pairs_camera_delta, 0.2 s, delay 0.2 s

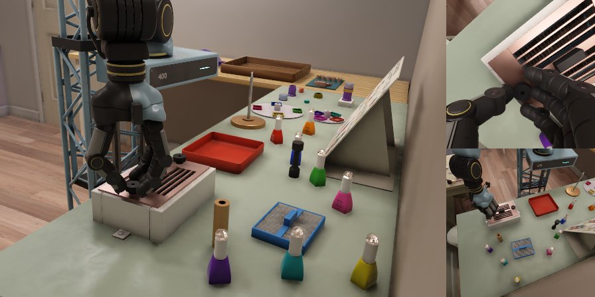R -161 54 695, -4 93 36, 90 -12 42, 21, tips 0 -20 175, 30 13 176, 0 24 179, -30 11 176. Camera 407, 6 -93 -36

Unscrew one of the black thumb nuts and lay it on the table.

position x=+1 y=+1 z=-2 rotation rx=+2.9 ry=-44.1 rz=-16.6 grip=-14 thumb thumb_x=+0 thumb_y=+8 thumb_z=-3 index index_x=+0 index_y=+1 index_z=+0 middle middle_x=+0 middle_y=-11 middle_z=-3 ring ring_x=+0 ring_y=+0 ring_z=+0
